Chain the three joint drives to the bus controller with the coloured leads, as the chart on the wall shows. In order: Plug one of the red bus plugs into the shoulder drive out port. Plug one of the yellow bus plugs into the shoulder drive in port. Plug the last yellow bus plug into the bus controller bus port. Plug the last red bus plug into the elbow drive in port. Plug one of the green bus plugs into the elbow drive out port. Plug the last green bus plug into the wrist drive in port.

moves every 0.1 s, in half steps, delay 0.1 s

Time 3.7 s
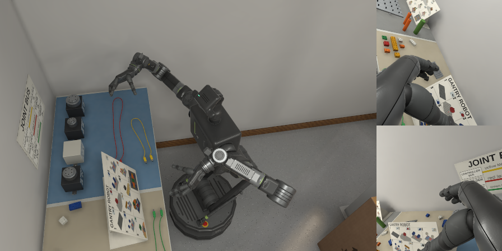C553 R426793528511538408404480480096t515488623i521606624m504606625r487607622l472604602e467842621 L492799409406531512507482598096t515512623i521394624m504394625r487393622l472396602e606801395

Ri498500500m500485500r500492501l500499501
Ri496500500m500453485r500462496l502480507
Ri495500500m501444465r502437471l505448499
Ri496500500m502456453r502445450l507437472
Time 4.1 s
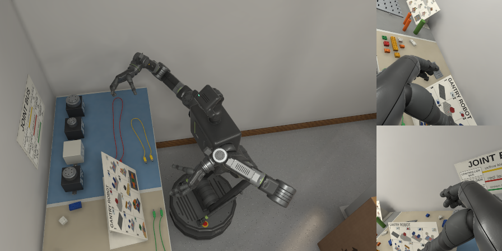C553 R426793528511538408404480480087t515488623i518605624m504575620r487583622l473593607e467842621 L492799409406531512507482598096t515512623i521394624m504394625r487393622l472396602e606801395

Rm502481463r502471450l505457453
Rr501494474l502484460
Rm501499494l500499483
Rr501500498l501500497
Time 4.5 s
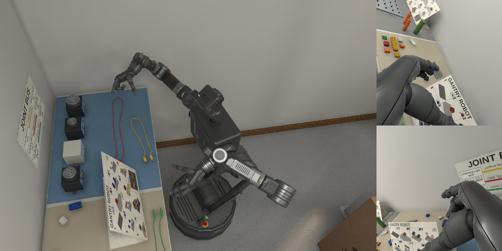C553 R426793528511538408404480480072t515488623i515605624m506544576r490540570l478539564e467842621 L492799409406531512507482598096t515512623i521394624m504394625r487393622l472396602e606801395

Rl501500498
L499500493499500498500
Rr500500498 L501502486496502498500
Rl500500498 L502506475493502498500e506524492
L503510469492504496500e508530491
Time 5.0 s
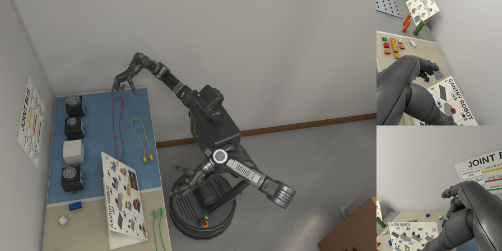C553 R426793528511538408404480480072t515488623i515605624m506544575r490540567l479538561e467842621 L493799407406532512508484598096t515512623i521394624m504394625r487393622l472396602e606802394

L504514461488504495500e507538486
Rl500501499 L501518457485506492500e503548479
L498526454481510490500e499556477
L493532457477512488500
